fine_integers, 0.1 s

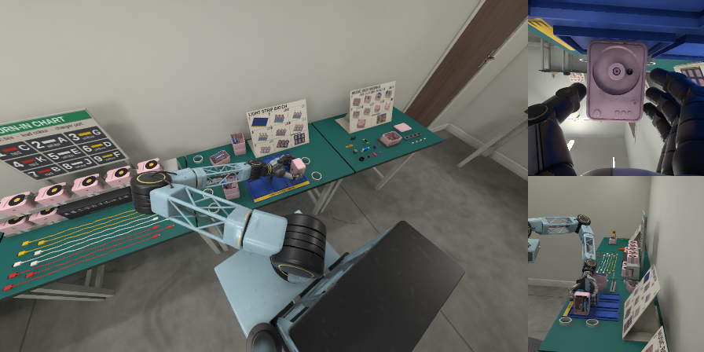R 452 -374 882, -19 -91 -38, 98 -21 0, 90, tips 0 -57 176, 30 57 178, 0 57 178, -30 56 178. Camera 1 161 1698, 49 -34 -80, -57 -82 0
45181,-37443,88216,16716,13516,-11226,9008,0,-5672,17589,3034,5673,17825,0,5667,17822,-3034,5643,17820

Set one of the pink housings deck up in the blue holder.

45191,-37788,88114,16635,13532,-11232,7353,0,-4994,17587,3034,4573,17825,0,4567,17822,-3034,4543,17820
